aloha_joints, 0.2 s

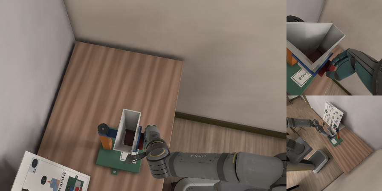R joints 49 13 32 116 -57 53 119, 418 -227 196, 15 -4 -99, -14 -99 1, 18, tips 13 20 105, 18 51 105, 3 50 106. Torso joints 506. Base. Camera 466 40 1166, -4 -40 -91, -100 2 3
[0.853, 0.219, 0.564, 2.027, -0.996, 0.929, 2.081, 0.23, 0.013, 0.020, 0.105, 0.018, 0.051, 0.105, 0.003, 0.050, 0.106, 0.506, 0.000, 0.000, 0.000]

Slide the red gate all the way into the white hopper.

[0.851, 0.224, 0.563, 2.021, -0.999, 0.930, 2.081, 0.04, 0.013, 0.030, 0.103, 0.017, 0.046, 0.104, 0.003, 0.046, 0.104, 0.506, 0.000, 0.000, 0.000]
